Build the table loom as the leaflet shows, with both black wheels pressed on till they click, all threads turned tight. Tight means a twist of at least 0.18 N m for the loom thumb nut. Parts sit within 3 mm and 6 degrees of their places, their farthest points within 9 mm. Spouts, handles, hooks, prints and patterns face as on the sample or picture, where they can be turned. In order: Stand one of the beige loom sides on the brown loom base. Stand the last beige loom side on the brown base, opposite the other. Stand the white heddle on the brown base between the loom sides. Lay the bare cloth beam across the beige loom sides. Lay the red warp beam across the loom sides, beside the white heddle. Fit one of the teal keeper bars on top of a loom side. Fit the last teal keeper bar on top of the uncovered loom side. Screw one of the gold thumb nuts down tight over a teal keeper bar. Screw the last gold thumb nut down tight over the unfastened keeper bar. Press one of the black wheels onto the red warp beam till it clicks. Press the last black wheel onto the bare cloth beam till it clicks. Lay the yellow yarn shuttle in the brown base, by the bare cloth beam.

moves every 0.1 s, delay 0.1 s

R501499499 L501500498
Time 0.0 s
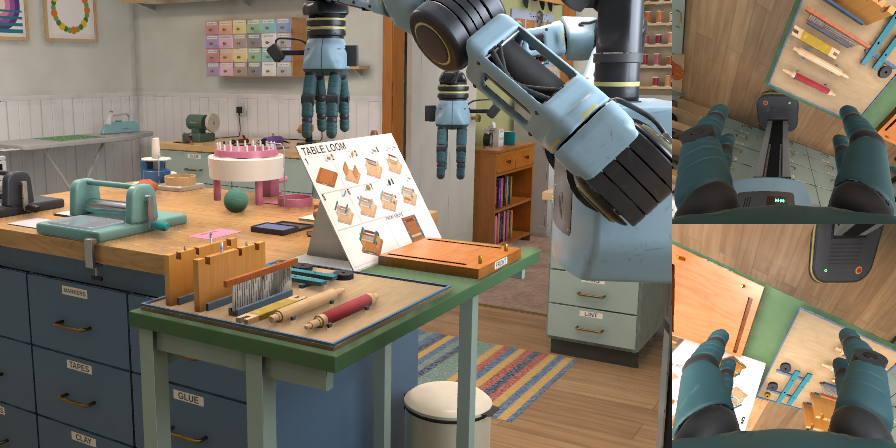C511 R558551661500600500485500401112t519434631i519566631m481566631r481434631e634490650 L498524577500600500515500599112t519566631i519434631m481434631r481566631e540488516

R501496499 L501497498
R501490499e499491501 L501490498e500492502
R501481499e499482501 L502480499e500483502
R501473498e499474500 L502473499e500475502
R501471498e499472500 L502471498e500474502
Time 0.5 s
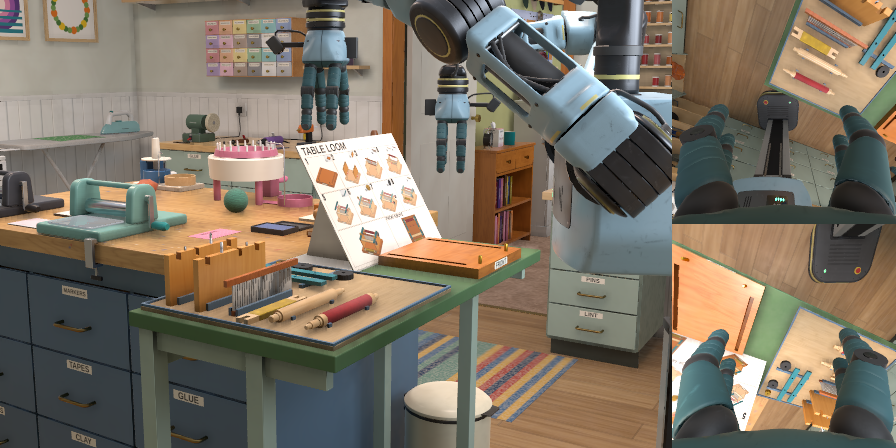C511 R558546661500600500485500401112t519434631i519566631m481566631r481434631e634485650 L498519577500600500515500599112t519566631i519434631m481434631r481566631e540484516

R501473498e499473501 L501474498e500474501
R501481499e499479501 L501481498e499479500
R501490499
hold
L501499499
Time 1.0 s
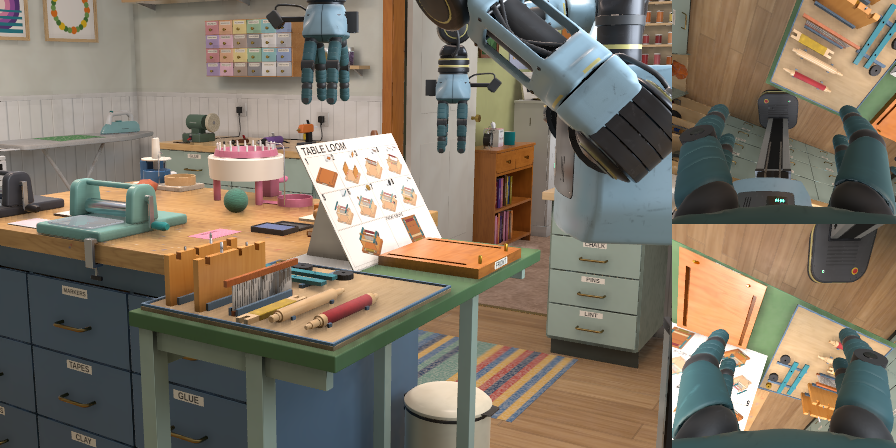C511 R558538661500600500485500401112t519434631i519566631m481566631r481434631e634477650 L498512577500600500515500599112t519566631i519434631m481434631r481566631e540476516

hold
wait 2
B500499498
B502496492
B504491482
B505486471
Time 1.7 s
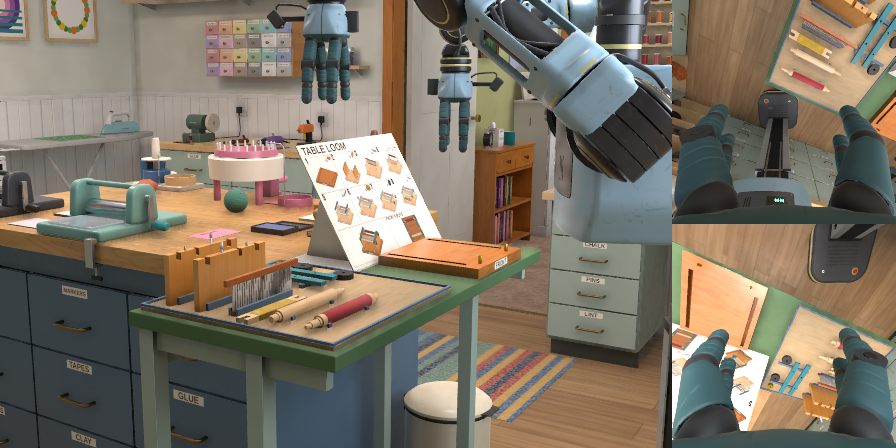C511 R560538662500600500483500401112t519434631i519566631m481566631r481434631e635477650 L498512580500600500517500599112t519566631i519434631m481434631r481566631e540476517

B506481461
B508477453
B509473445
B510470438
B511467432
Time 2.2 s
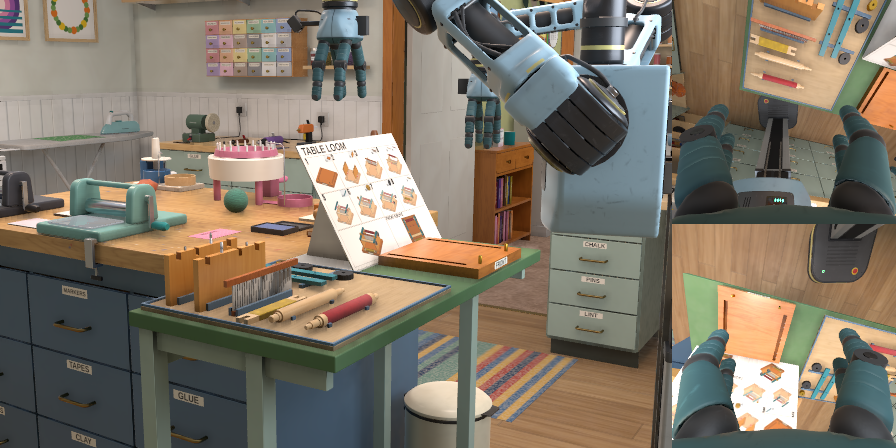C511 R583538686500600500464500407112t519434631i519566631m481566631r481434631e654477658 L506512617500600500536500593112t519566631i519434631m481434631r481566631e534476548

B512464427
B512462424
B512461422
B512461421
B512461421
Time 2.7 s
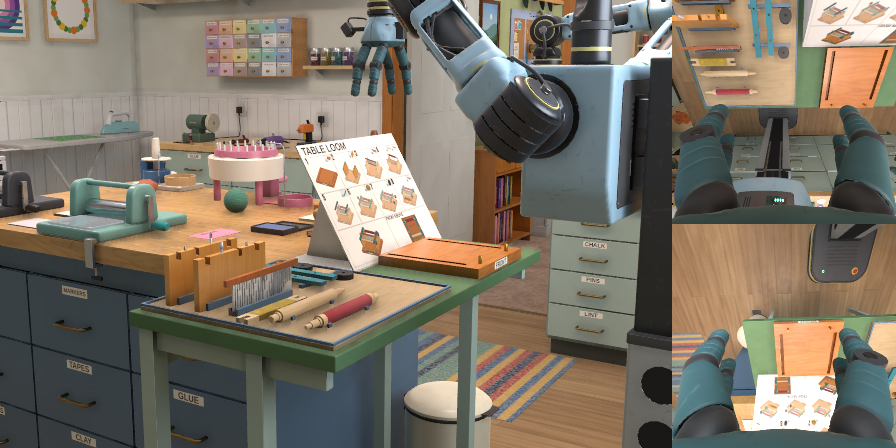C511 R623539710500600499438500421112t519434631i519566631m481566631r481434631e684477663 L530512666500600500562500579112t519566631i519434631m481434631r481566631e537476592

B512462423
B511464426
B511467431
B510469437
B509472444
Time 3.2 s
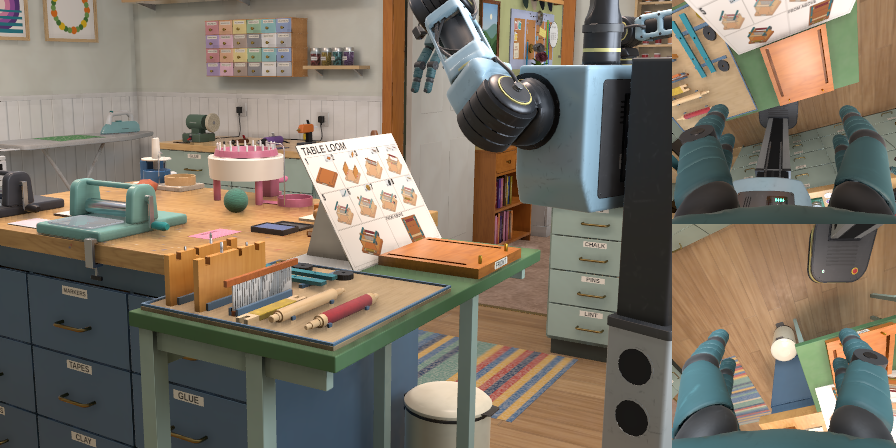C511 R663538720500600499421499439112t519434631i519566631m481566631r481434631e707477660 L562512701500600500579500561112t519566631i519434631m481434631r481566631e548476624

B508477452
B507481460
B505485469
B504490479
B502495490
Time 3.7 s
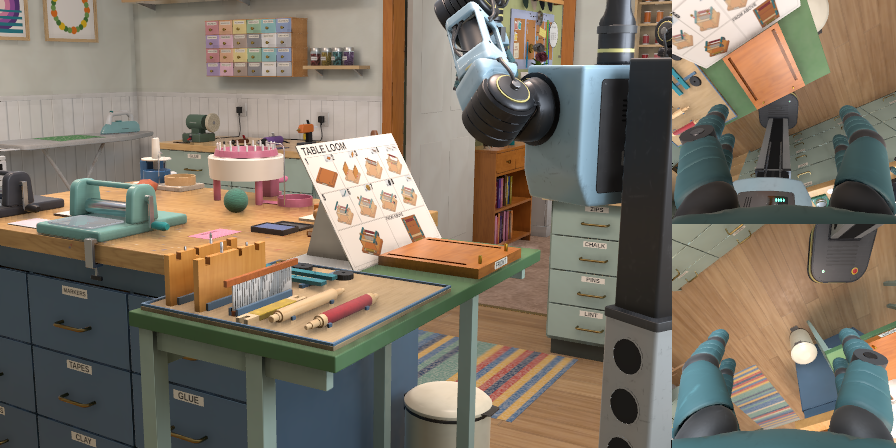C511 R689538721500600500412500452112t519434631i519566631m481566631r481434631e724477654 L585512719500600500588500548112t519566631i519434631m481434631r481566631e561476647

hold
hold
hold
hold
hold
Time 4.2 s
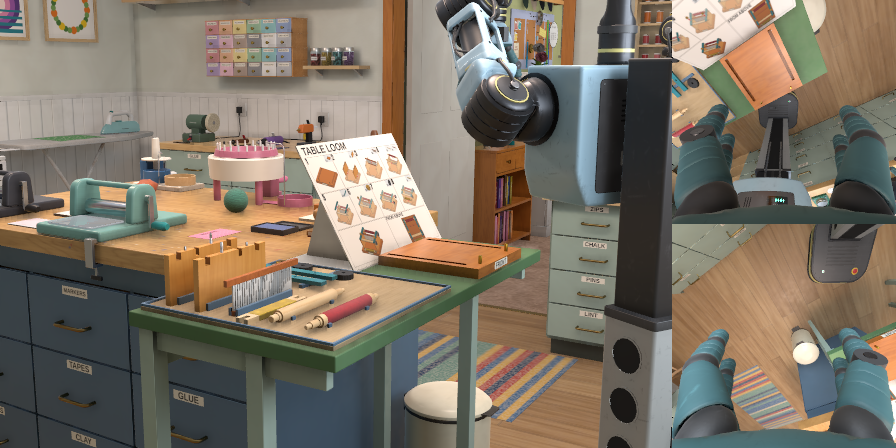C511 R690538721500600500412500453112t519434631i519566631m481566631r481434631e726477654 L586512719500600500588500547112t519566631i519434631m481434631r481566631e562476649

R495499502499497501500e505507510 L500492498500502500500t500493500i500507500m500507500r500493500
R488497504499493501500e508514519 L496486496500503500500t500488500i500512500m500512500r500488500
R480499507498487502500e508517528 L484489488500505500500t500488500i500512500m500512500r500488500
R475503510497481504500 L471499479500507500500t500489500i500511500m500511500r500489500
R468507514496471507500 L457510469500510500500t500489500i500511500m500511500r500489500
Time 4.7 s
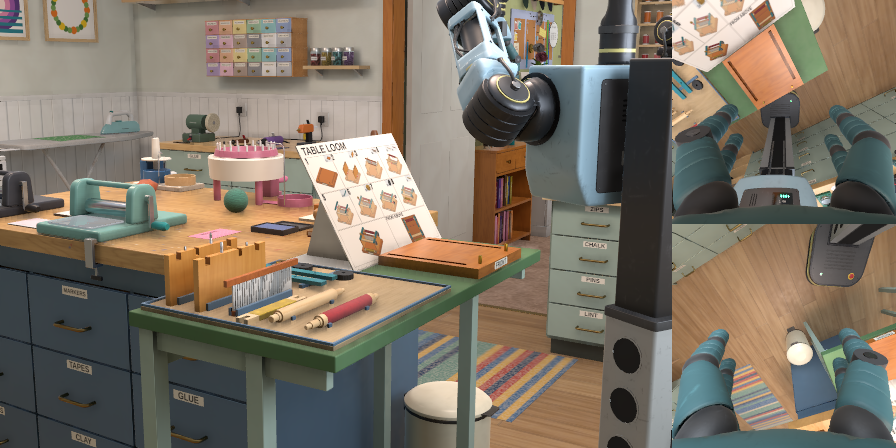C511 R686538723498600498417497445112t519434631i519566631m481566631r481434631e728480659 L584509718500600500590500543092t519554631i519445631m481445631r481555631e562475648

R462511517496463509500 L449518463500512500500t500489500i500511500m500511500r500489500
R454515522496458511500 L445523460500513500500t500489500i500511500m500511500r500489500
R449519525497457513500 L445525460500513500500t500489500i500511500m500511500r500489500e445497459
R446521527497457515500 L445526460499513500500t500489500i500511500m500511500r500489500e450502459
R444522527498457516500 L445526460499512500500t500488500i500511500m500511500r500489500e454507459
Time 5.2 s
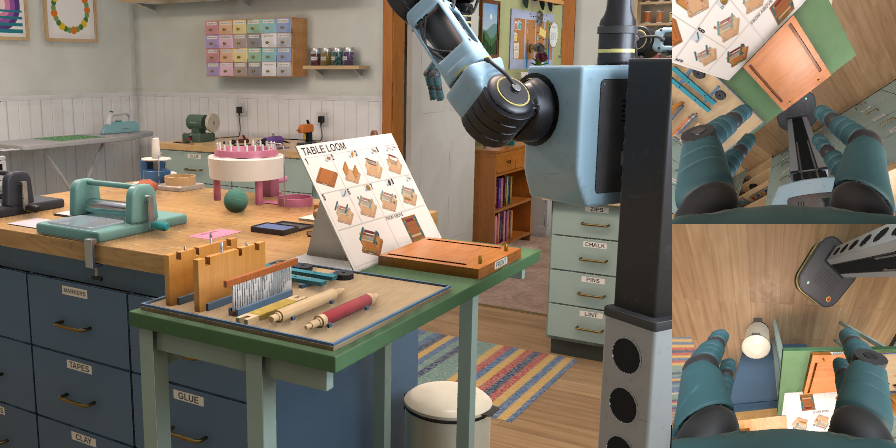C511 R666545734488598486466482408112t519434631i519566631m481566631r481434631e725492685 L560518702500600501597500525057t519535631i519462632m481462632r481538631e534470629

R442522527500457517500 L444526459499512500500t500488500i500512500m500512500r500488500e456512459
R440522527502457518500e450490542 L443526459499512500500t500494500i500512500m500512500r500488500e459516459
R440522527503457520500e449497540 L444526459499512500500t500494500i500506500m500506500r500494500e462520459
R443522527503458521500 L444526460499512500500i500506499m500506499r500494499e466523458
R451520523504459522500 L444526460499511500500t500490497i500513496m500513496r500487496e466531459
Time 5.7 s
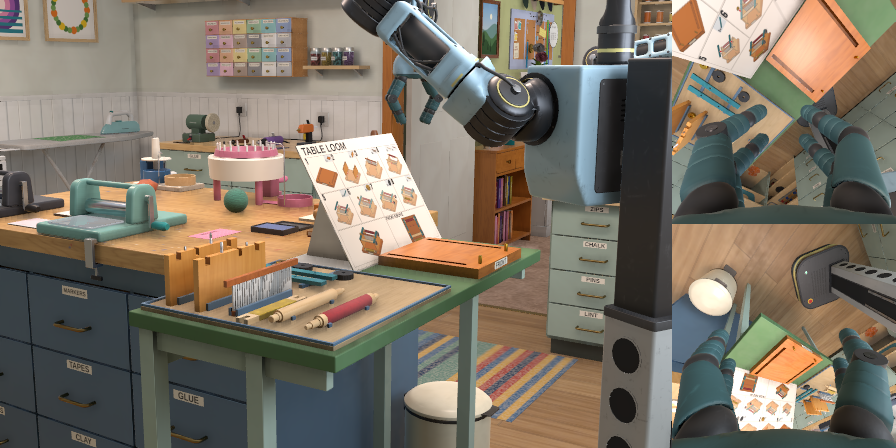C511 R641554746476593473532482407112t519434631i519566631m481566631r481434631e705489703 L537529685500600501600500507032t519523631i519475631m481475631r481525631e516477611

R460517518505463521500 L444526460499511500500t500498499i500503499m500503499r500498499e468537459
R467515514505471517500 L444526460499511501500t500501500r500500501
R472513511504480513500 L444526460499512501500
R477513509503487508500 L444526460499512501500i500498501m500498501r500502501e481543462
R483512507502492506500 L444527460499512501500e486542463
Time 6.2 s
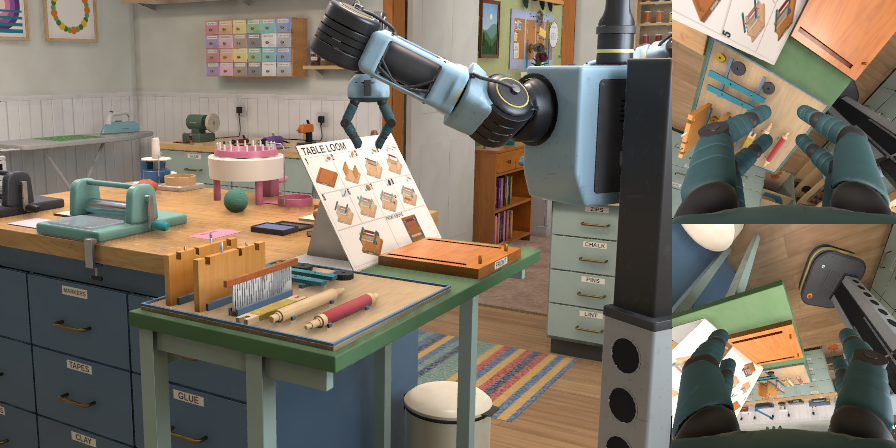C511 R627561752468588466569497427112t519434631i519566631m481566631r481434631e692496712 L513540669501600501599499490027t519522631i519479630m481479630r481522631e504493593

R490509504 L443527460499512501500
L444526460499512501500
L445526459499512501500
L445526459499511501500
L444526460499511501500
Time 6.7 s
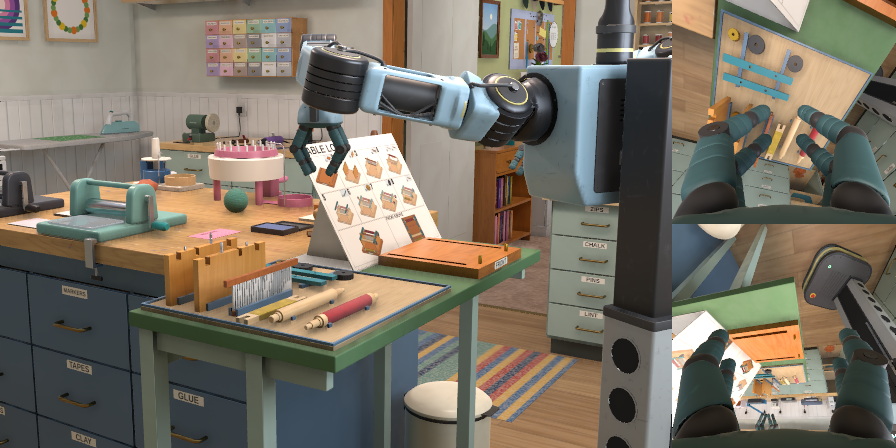C511 R624563754466588466571500430112t519434631i519566631m481566631r481434631e690497714 L492551654501600501597499474027t519522631i519478631m481478631r481522631e502507580

L443527460499512501500
L443527460499512501500
L444527460499513501500
L448525461499513501500
L452524464499513502500
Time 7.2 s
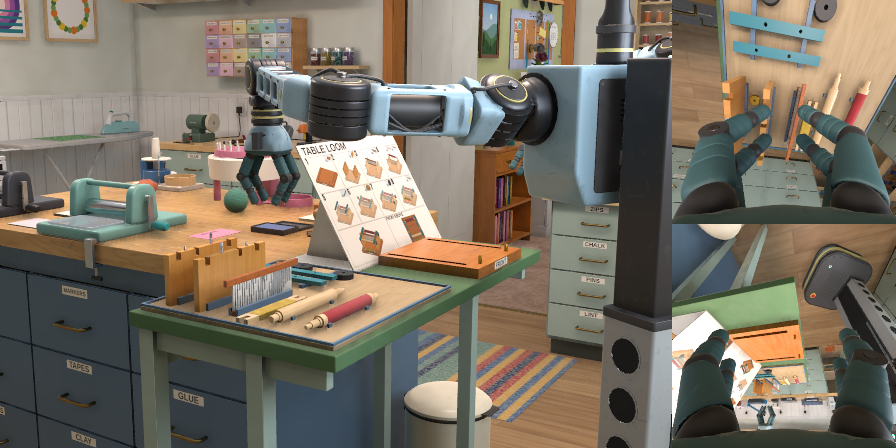C511 R624563754466588466571500430112t519434631i519566631m481566631r481434631e690497714 L468562638501600501590499457027t519522631i519478631m481478631r481522631e503517571

L460523470499510502500
L468522476499506501500
L480520485499504501500
L490516492500503501500
L497510497
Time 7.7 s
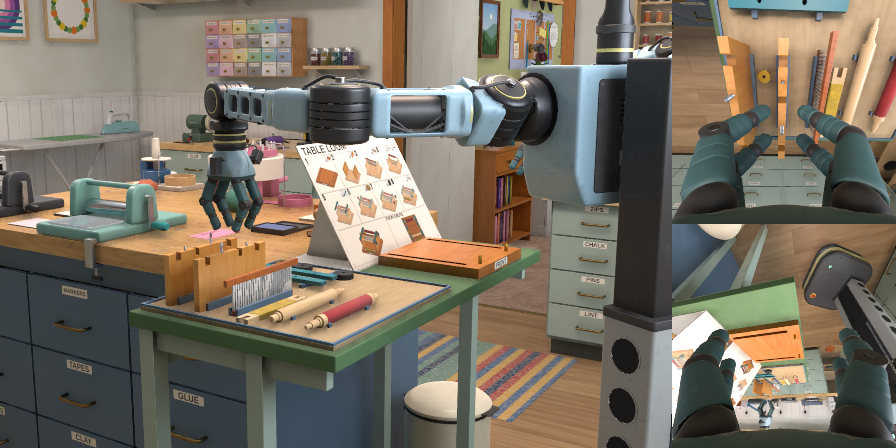C511 R624563754466588466571500430112t519434631i519566631m481566631r481434631e690497714 L454572628501600500584499446027t519522631i519478631m481478631r481522631e504519570

L500505498
hold
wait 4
L502498499
R502499498
L502498499
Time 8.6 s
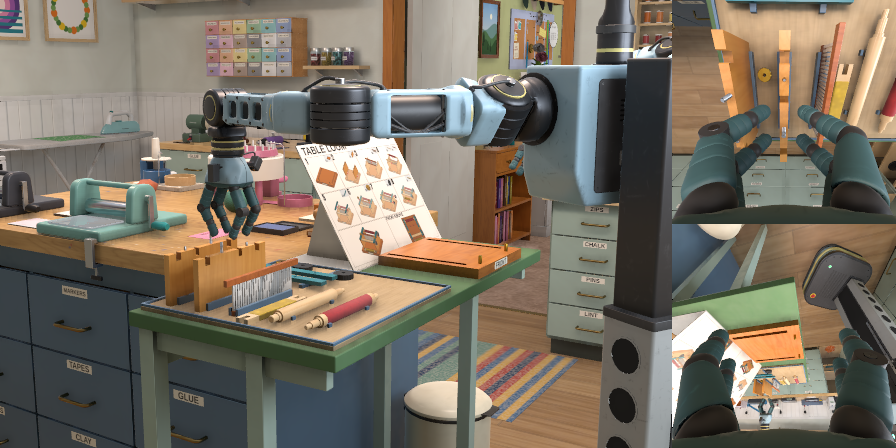C511 R624563754466588466571500430112t519434631i519566631m481566631r481434631e690497714 L453574628500600500584500445027t519522631i519478631m481478631r481522631e504519570

hold
hold
hold
L501504499
L501510499
L501519499
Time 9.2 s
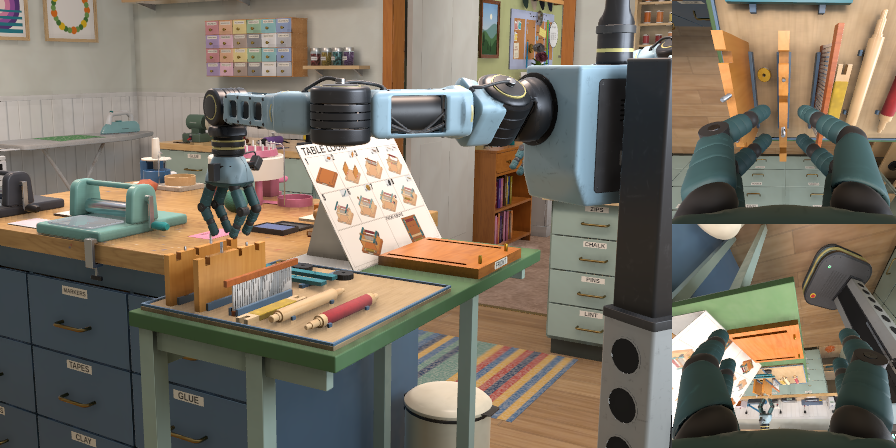C511 R624563753466588466571500430112t519434631i519566631m481566631r481434631e690497714 L453574628500600500584500446027t519522631i519478631m481478631r481522631e504519570

L501524500
L501526500499500501500
L501524500
L501520499
L501514499t500495500i500505500m500505500r500495500
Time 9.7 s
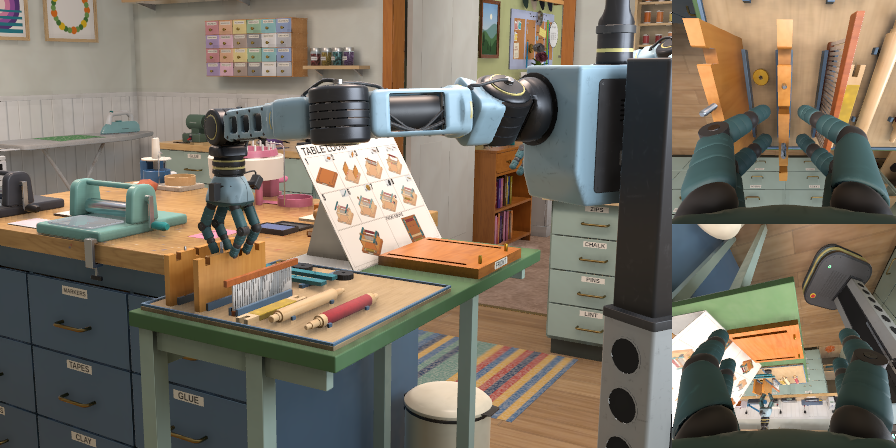C511 R624563753466588466571500430112t519434631i519566631m481566631r481434631e690497714 L453585628500600499584500446027t519522631i519478631m481478631r481522631e503520571

L501509499
Lr500495500
Lt500495500i500505500m500505500r500495500
Li500505500m500505500r500495500
Lt500495500r500495500
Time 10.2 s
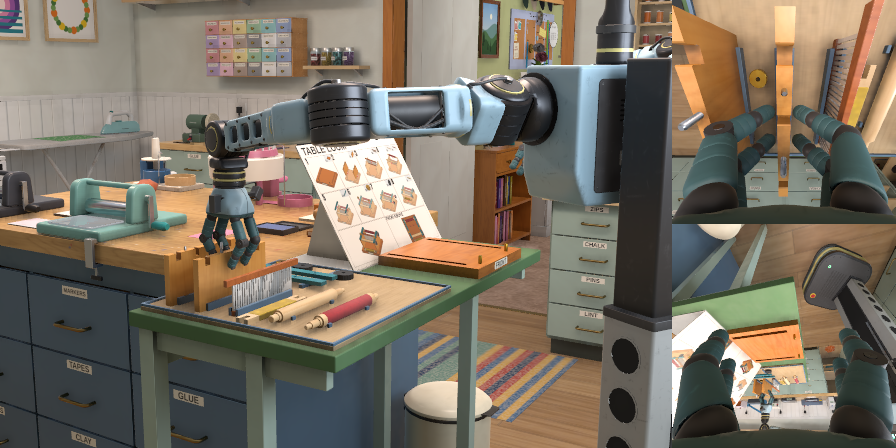C511 R624563753466588466571500430112t519434631i519566631m481566631r481434631e690497714 L453588628499600499584500446017t519516631i519483631m481483631r481517631e503520571

Lt500495500i500505500m500505500r500495500
Lt500495500i500505500m500505500r500495500
Lt500499499i500502499m500501499r500498499
Lt500485492i500523487m500523487r500476487
Lt500472481i500541468m500541469r500459468
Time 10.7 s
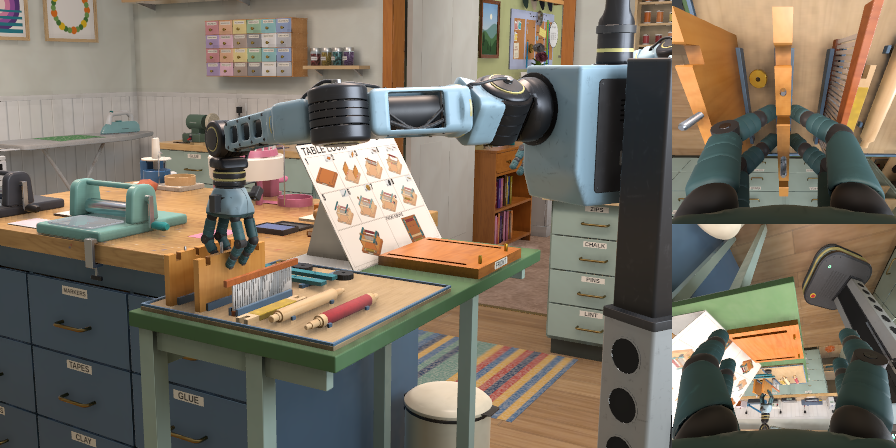C511 R625563753466588466571500430112t519434631i519566631m481566631r481434631e690497714 L453588628499600499584500446009t519512631i519487631m481487631r481512632e503520571

Lt500464472i500548452m500548452r500452451
Lt500466473i500547453m500547453r500453452
L502495499t500467474r500454453
L502488499501499500500t500467475
L503477500501498500500
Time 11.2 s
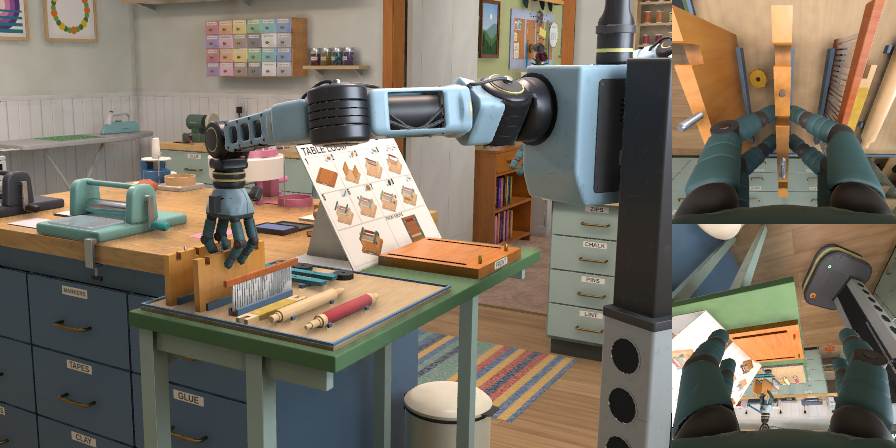C511 R624563753466588466571500430112t519434631i519566631m481566631r481434631e690497714 L453588628499600499584500445004t519509629i519489630m481489630r481510630e503520571

L505466502500496500500
L514459509500494500500
L528459519500490500500
R502500500 L540464528500486500500
L549472534500481500500
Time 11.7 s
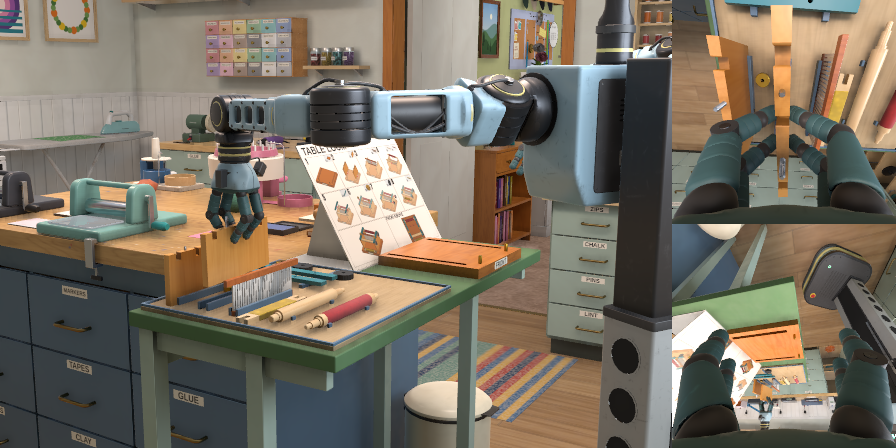C511 R624563753466588466571500430112t519434631i519566631m481566631r481434631e690497714 L457575631499600500587501451004t519509629i519489630m481489630r481510630e504520570

L553479537500479499500
L555485539500479499500
L556488540500481499500
L557490540500481499500
L557491541500482499500
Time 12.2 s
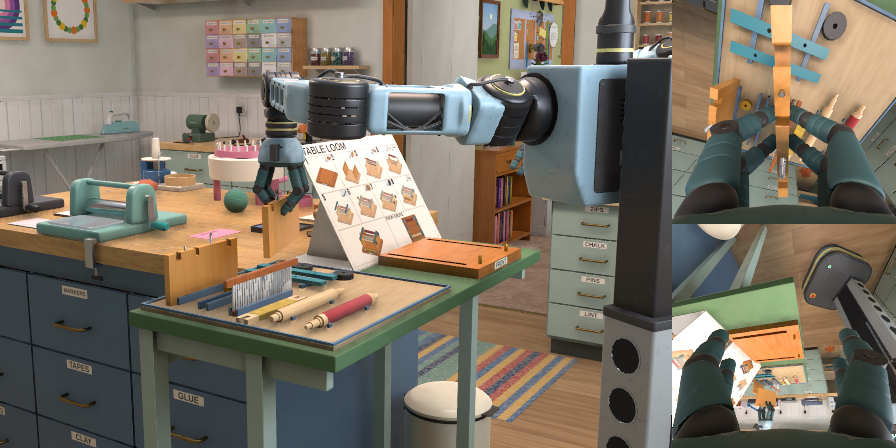C511 R625563753466588466571500430112t519434631i519566631m481566631r481434631e690497714 L478567646499600499597501478004t519509629i519489630m481489630r481510630e503516574

L557492541500482499500
L556493542501482499500e495478538
L556495543501482499500
L555496543501482499500
L555498543501482499500
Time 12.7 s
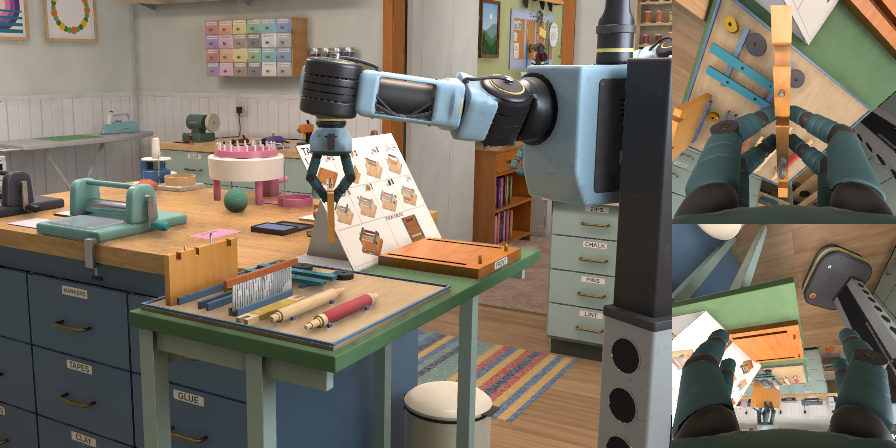C511 R625563754466588466571500430112t519434631i519566631m481566631r481434631e690497714 L503563666499600499600501507004t519509629i519489630m481489630r481510630e500507591

L555499544501482499500
L555501544501482499500e510482556
L554502545501482499500e515483559
L553504546501482499500
L552505546501483499500
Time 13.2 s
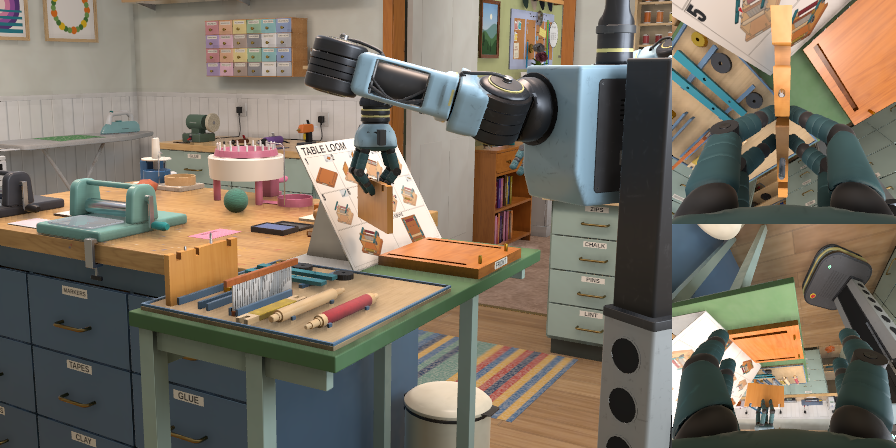C511 R625563754466588466571500430112t519434631i519566631m481566631r481434631e690497714 L524563683500600499595501530004t519509629i519489630m481489630r481510630e503501610

L551507547501483499500
L551509547501483499500
L550510547501483500500t500468477i500547452r500454454
L550511547501483500500e540504554
L550512547501483500500e545507552
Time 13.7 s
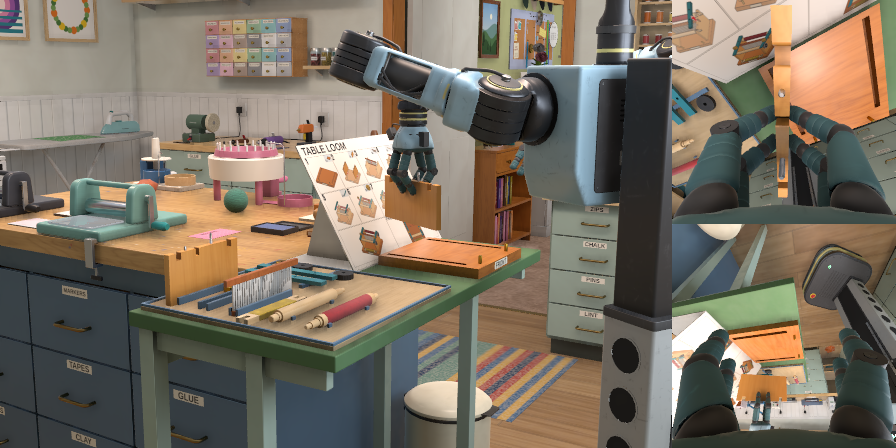C511 R625563754466588466571500430112t519434631i519566631m481566631r481434631e690497713 L547567705500600499584501555004t519509629i519489630m481489630r481510630e518499638

L550512547501483500500e549511549
L549513547501482499500e553516546
L547513545502482499500
L543513542502482500500
L537514535502485500500
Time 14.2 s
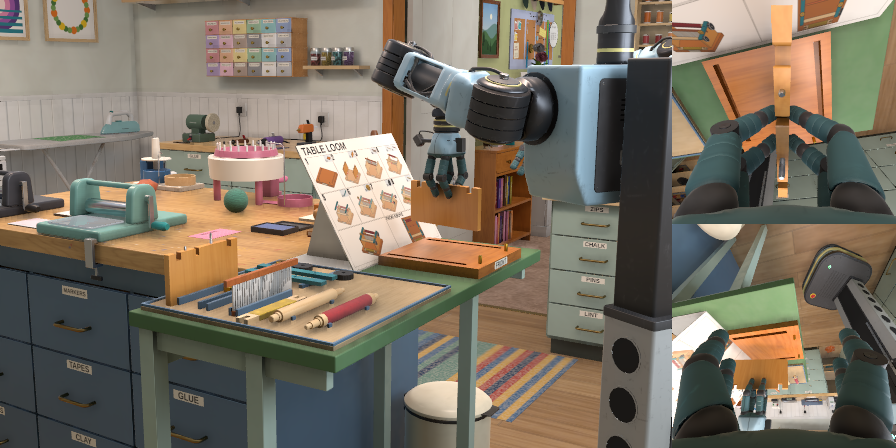C511 R625563754466588466571500430112t519434631i519566631m481566631r481434631e690497713 L567572725500600498567501574004t519509629i519489630m481489630r481510630e540505657

L529516527501490500500
L519517517501493500500
L510517508
L503513502502497500500
hold
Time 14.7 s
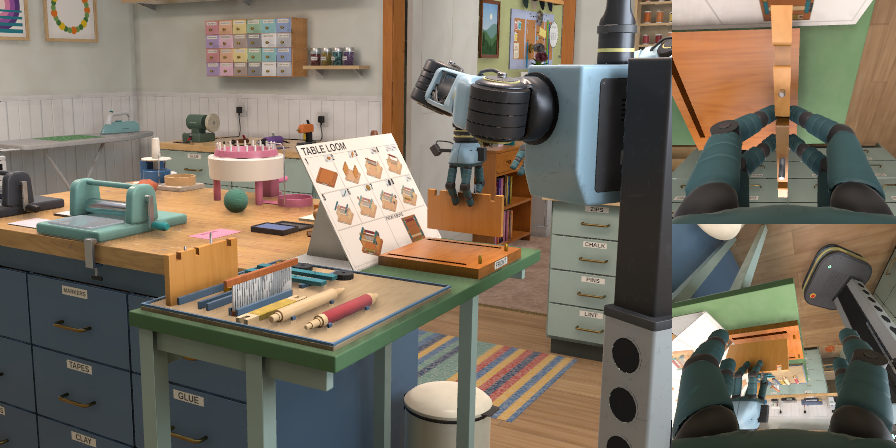C511 R625563754466588466571500430112t519434631i519566631m481566631r481434631e690497713 L577579734500600498557501582004t519509629i519489630m481489630r481510630e552512662

hold
L500500498
hold
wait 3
L498499497
hold
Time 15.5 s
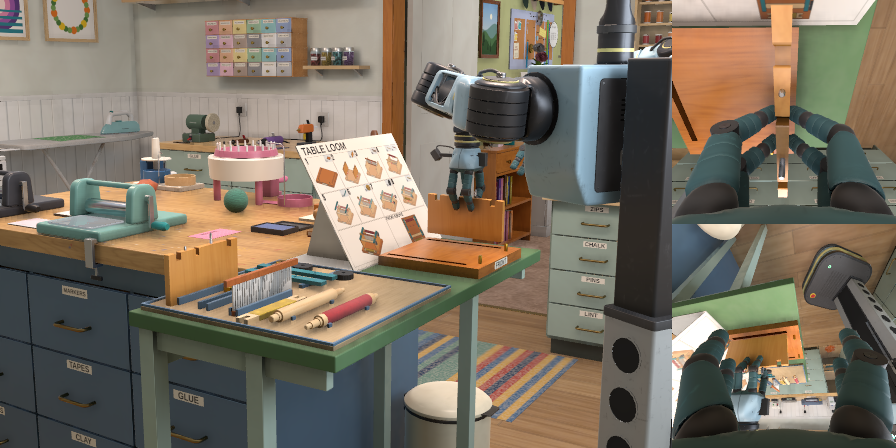C511 R625563754466588466571500430112t519434631i519566631m481566631r481434631e690497713 L577581735500600500556500583004t519509629i519489630m481489630r481510630e552513662

hold
hold
L498503498498499500500m500547452
L498507498497499500500
L498509498497499500500
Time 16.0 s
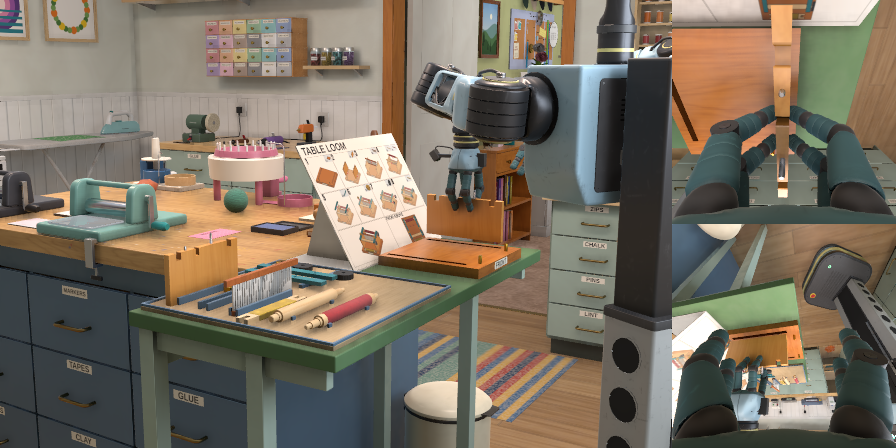C511 R625563754466588466571500430112t519434631i519566631m481566631r481434631e690497713 L576582735500600498555501583004t519509629i519489630m481489630r481510630e553514663

L498507498
L499505498
L499504497
L500503497
L500502498
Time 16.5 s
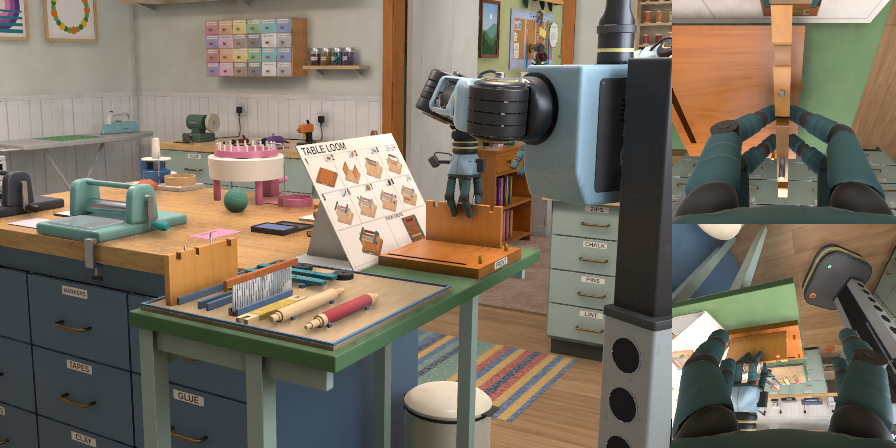C511 R625563754466588466571500430112t519434631i519566631m481566631r481434631e690497713 L576585735500600497555503584004t519509629i519489630m481489630r481510630e554516663

hold
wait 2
L499501498
L499503498
L500505498
L500507498499500501500
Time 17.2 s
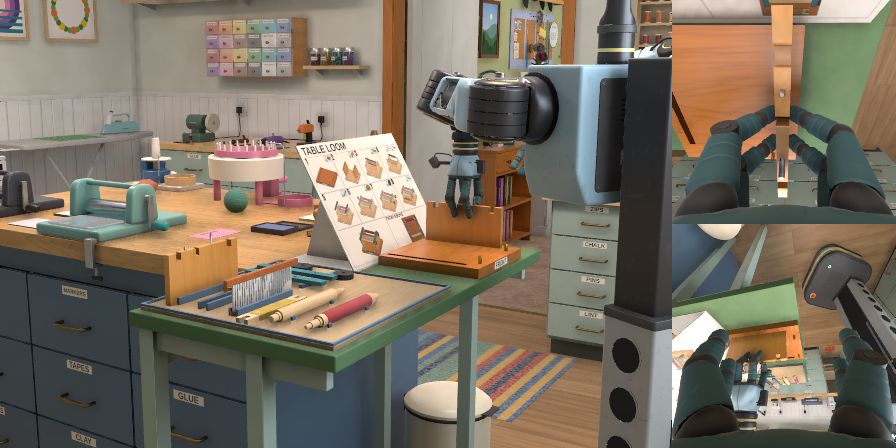C511 R625563754466588466571500430112t519434631i519566631m481566631r481434631e690497714 L576585735500600497555503584004t519509629i519489630m481489630r481510630e555517663

L500509498
L500510498
L499511498500500500500
L499511498t500468478i500547451m500547451
L499512498
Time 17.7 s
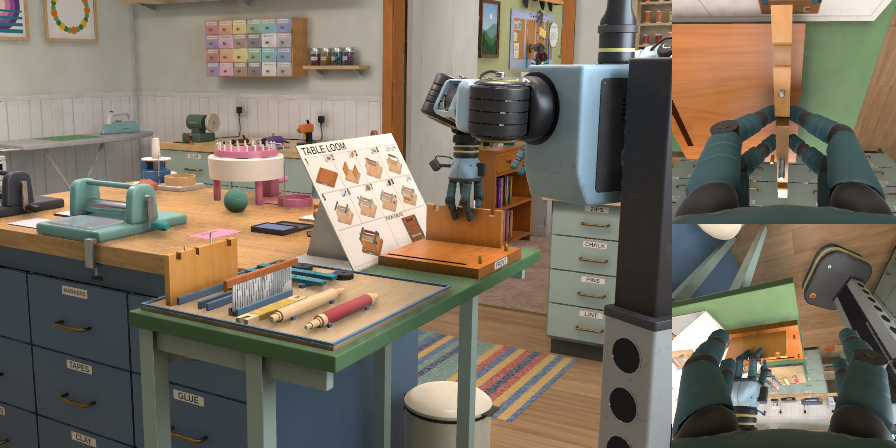C511 R625563754466588466571500430112t519434631i519566631m481566631r481434631e690497714 L576587735499600496555504584004t519509629i519489630m481489630r481510630e557518664

L499512498
L499513498
L499514498t500467474i500547454m500547454r500454453
L499516498
hold
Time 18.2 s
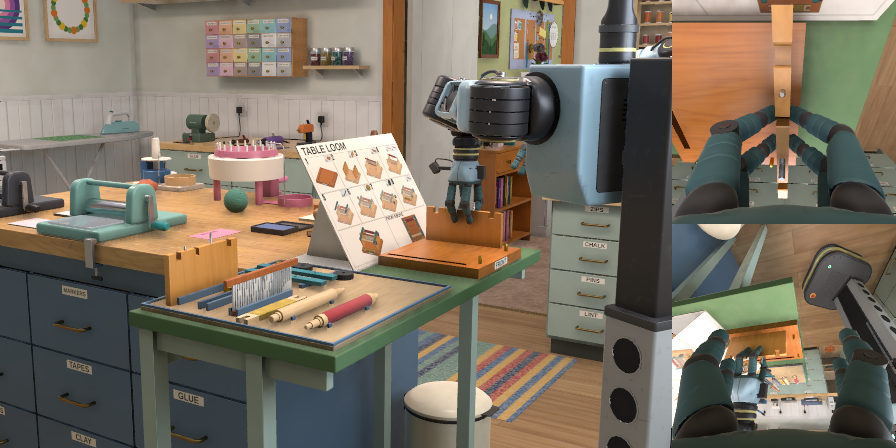C511 R625563753466588466571500430112t519434631i519566631m481566631r481434631e690497714 L576588735500600497555503584004t519509629i519489630m481489630r481510630e558520664

L499516498
hold
hold
L499501501500500500500
hold
L499501501
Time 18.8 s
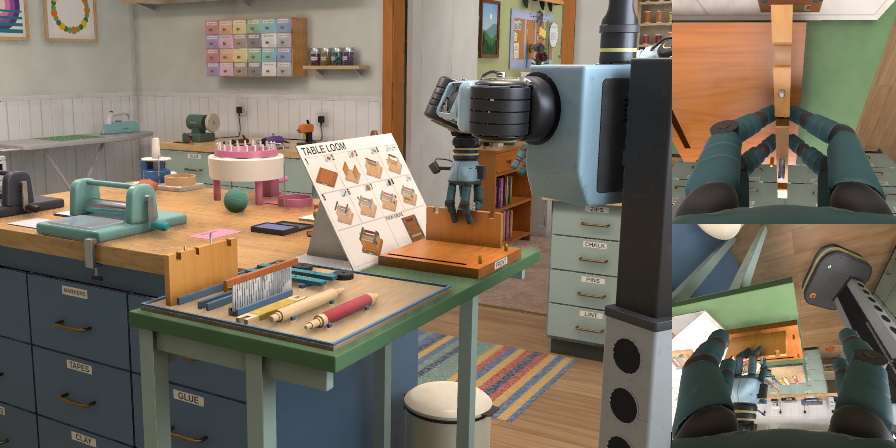C511 R625563753466588466571500430112t519434631i519566631m481566631r481434631e689497714 L576588735500600496555503584004t519509629i519489630m481489630r481509630e558520664

hold
hold
hold
L499499498500500500500
hold
hold
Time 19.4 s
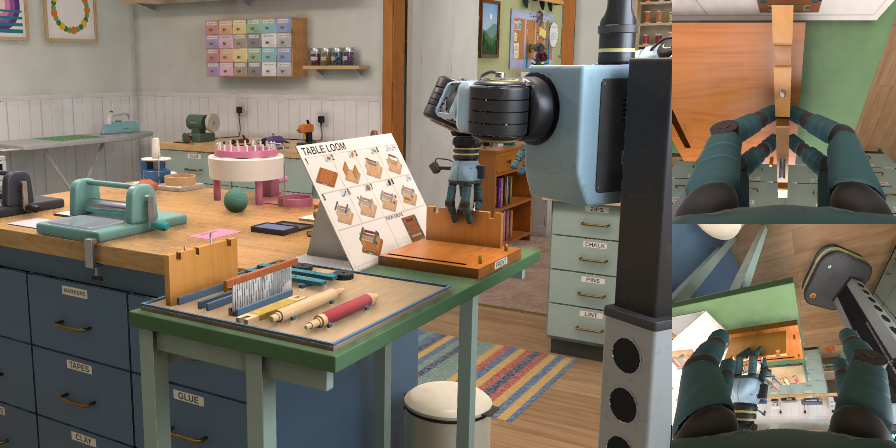C511 R625563754466588466571500430112t519434631i519566631m481566631r481434631e690497714 L576588735500600496555504584004t519509629i519489630m481489630r481510630e558520664

R500500498
L500499498
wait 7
Lt500469479i500545460m500544460r500456460
L499500498t500485492i500525486m500525486r500476486
L499501500t500501500i500499500m500499500r500501500
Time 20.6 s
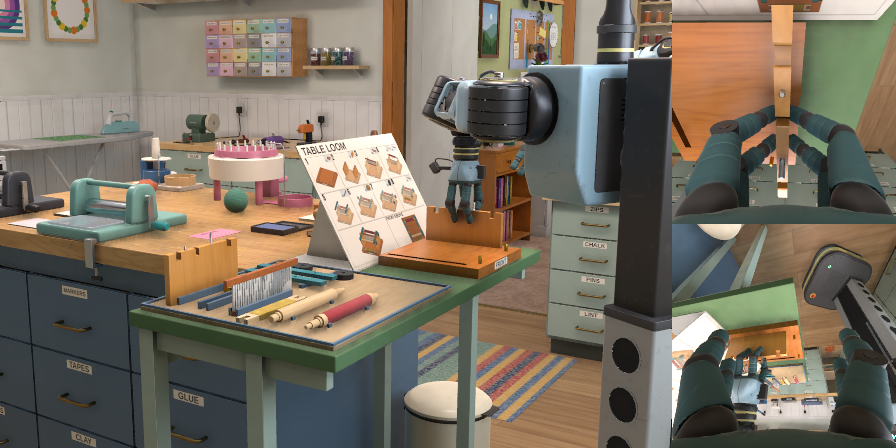C511 R625563754466588466571500430112t519434631i519566631m481566631r481434631e690497714 L576588735500600496555504584004t519509629i519489630m481489630r481510630e558519664

L498502500501500500500t500502500i500497500m500497500r500502500
Lt500504500i500496500m500496500r500504500
Lt500507501i500494500m500494500r500508500
Lt500508501i500493500m500493500r500508500
Lt500505501i500495500m500495500
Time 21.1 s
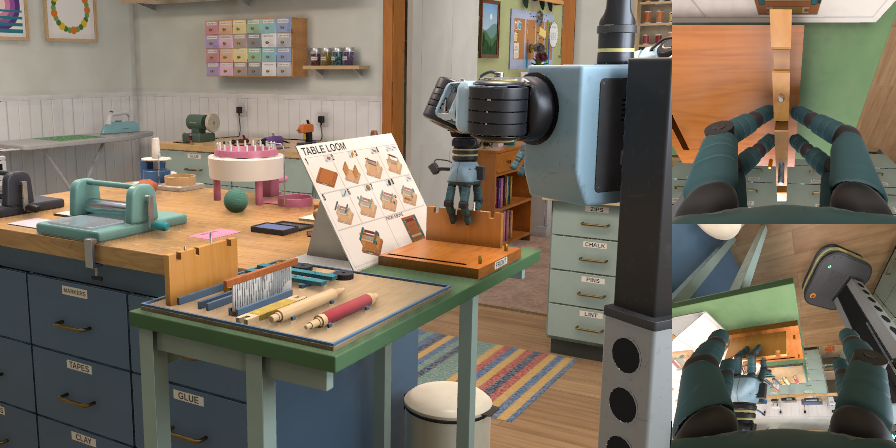C511 R625563754466588466571500430112t519434631i519566631m481566631r481434631e690497714 L576589736500600496555503584017t519516630i519483631m481483631r481516630e558520664

Lt500503501i500498500
L500499497r500501501
hold
L500494498
L500487497500499500500t500502500i500499500m500499500r500502500
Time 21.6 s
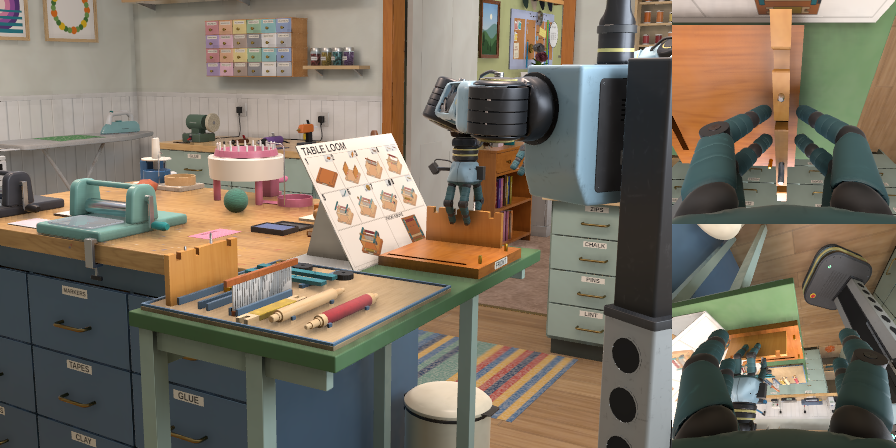C511 R625563754466588466571500430112t519434631i519566631m481566631r481434631e690497713 L576589736499600496555503584025t519520631i519479631m481479631r481520631e558520664

L499475496500497500500
L496464495500496500500
L484462487501492500500
L469467476501489500500
L454477466500485500500
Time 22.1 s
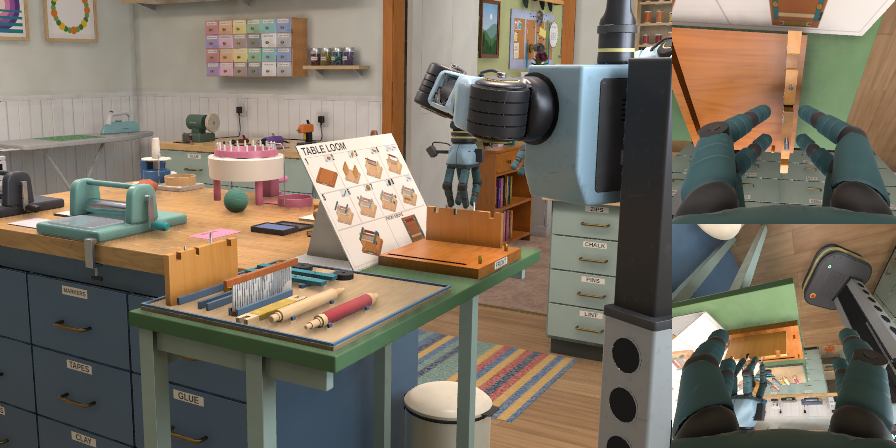C511 R625563754466588466571500430112t519434631i519566631m481566631r481434631e690497714 L572576733499600497548503588027t519522631i519478631m481478631r481522631e549510661

L446485460500482500500
R499499498 L443492457500480500500
L443495457500481500500
L443497457499482500500e455488460
L443498457499482500500e460490459
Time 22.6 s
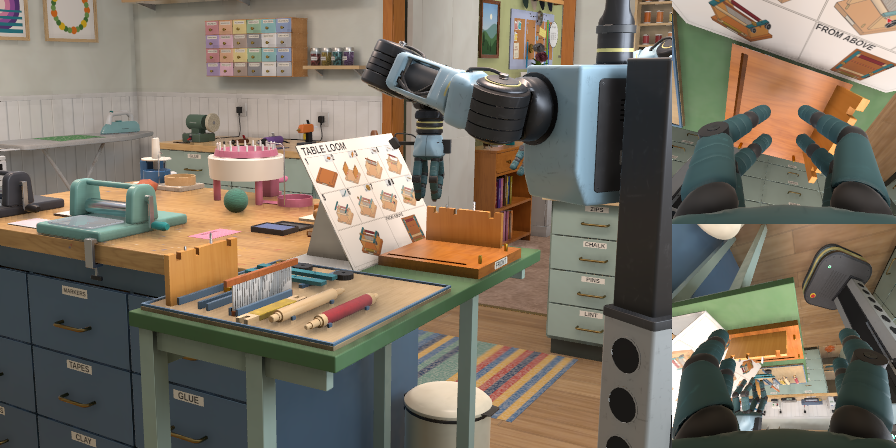C511 R625563754466588466571500430112t519434631i519566631m481566631r481434631e690497714 L549572716500600499523501597028t519522631i519478631m481478631r481522631e524501646

L443499457499482500500
L442499457500482500500
L442499458500483501500
L442498458500483501500
L443499457499483501500
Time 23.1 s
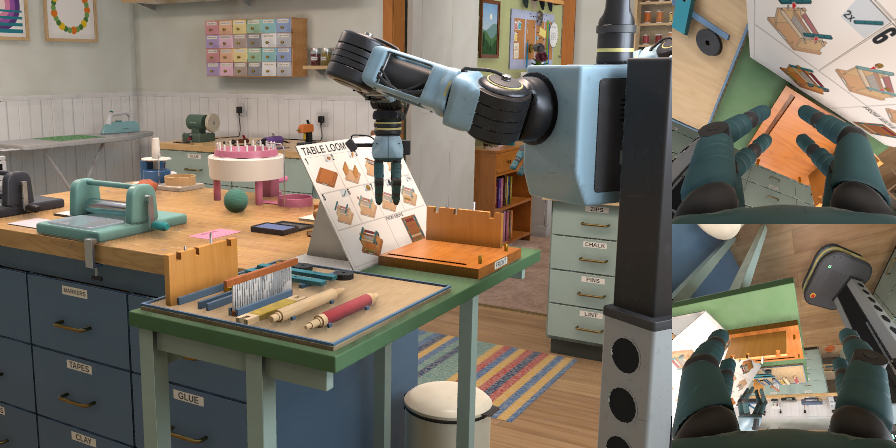C511 R625563754466588466571500430112t519434631i519566631m481566631r481434631e690497714 L527571701500600499500501600028t519522631i519478631m481478631r481522631e511499630

L443499457499483500500e482502457
L443499457499482500500e485504458
L443499458500482500500e486511458
L443499458500482501500e488515458
L443500457500482501500e490517462
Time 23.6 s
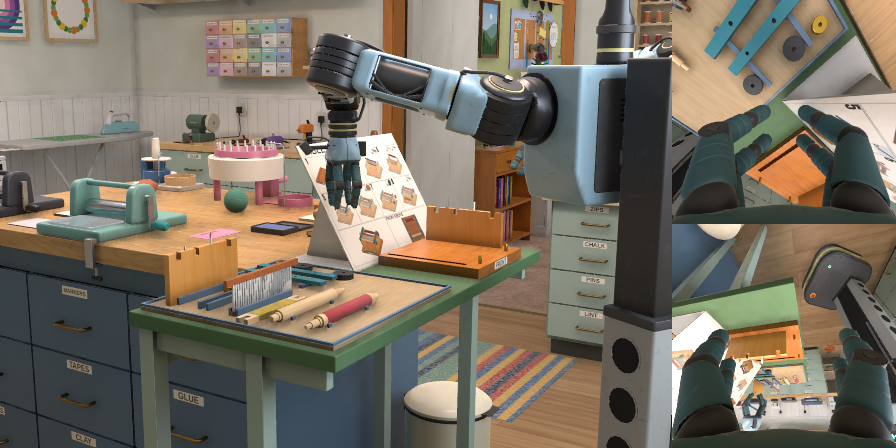C511 R625563754466588466571500430112t519434631i519566631m481566631r481434631e690497714 L503570684501600499474501597028t519522631i519478631m481478631r481522631e503501610

L443499457499482501500e494513465
L443499457499483501500
L443500457499483501500
L443499458500483501500
L443499457500482501500
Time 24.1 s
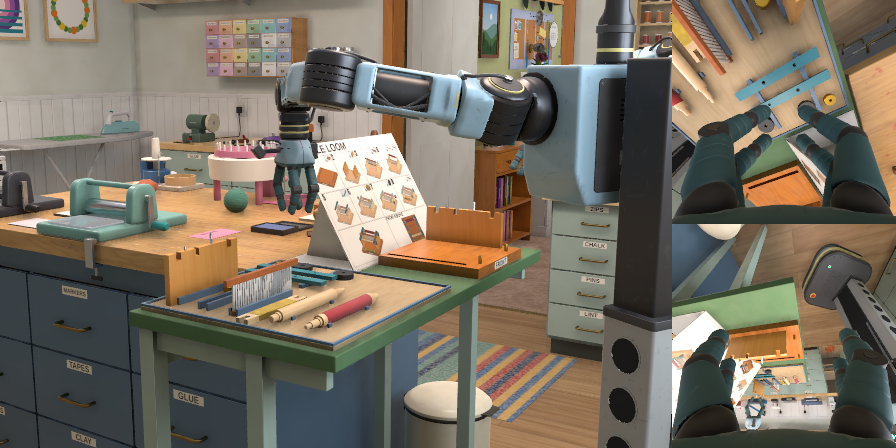C511 R625563754466588466571500430112t519434631i519566631m481566631r481434631e690497714 L478570667500600500451501587028t519522631i519478631m481478631r481522631e500507594

L443499457500482501500
L444500457500482501500
L444500457500481501500
L447501459500480501500
L450502461499480501500
